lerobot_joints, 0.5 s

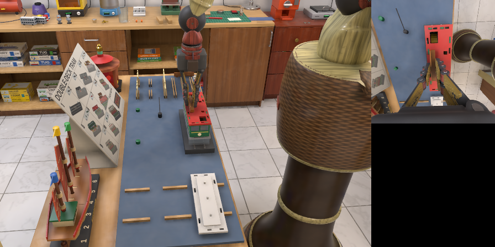R joints -9 15 45 96 -1 23 -96, 505 75 144, 0 -1 -100, -96 -26 0, 13. Torso joints 418. Base. Camera 362 1057 711, 13 -82 -56, -99 -17 1
{"j1.pos": -9.0, "j2.pos": 15.4, "j3.pos": 45.3, "j4.pos": 96.0, "j5.pos": -0.6, "j6.pos": 23.1, "j7.pos": -95.7, "grip.pos": 10, "t1.pos": 417.6, "forward.pos": 0.0, "left.pos": 0.0, "turn_left.pos": 0.0}

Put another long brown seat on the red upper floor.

{"j1.pos": -9.0, "j2.pos": 16.4, "j3.pos": 45.8, "j4.pos": 95.5, "j5.pos": -0.7, "j6.pos": 22.1, "j7.pos": -95.7, "grip.pos": 0, "t1.pos": 417.5, "forward.pos": 0.2, "left.pos": 0.0, "turn_left.pos": 0.0}
